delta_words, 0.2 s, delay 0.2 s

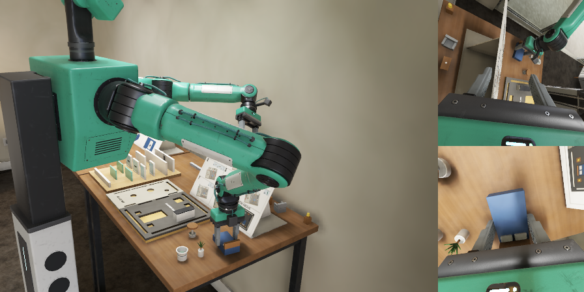R 50 729 1092, 0 100 0, 91 0 42, 57. L 134 452 1385, -1 71 -70, -71 -50 -49, 68. Base. Camera 757, 1 33 94, 100 -3 0

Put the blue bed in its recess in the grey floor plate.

R left 1 down 3 near 1 tipaway 0 close 9 L down 3 ccw 1 B500500500
